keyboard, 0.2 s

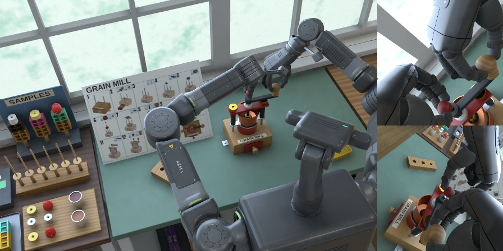R 215 1142 1108, -2 100 -6, -97 -3 -25, 22, tips 16 25 124, 25 61 125, 6 62 125, -10 43 56, -22 42 51. L 124 1137 1082, 0 100 0, 1 0 -100, 12, tips 16 -31 124, 24 -59 125, 6 -58 125, -10 -43 56, -22 -42 51. Base. Camera 1387, -5 77 64, 100 7 0

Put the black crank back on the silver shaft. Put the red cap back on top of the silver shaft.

R> x15 L> f2 x12
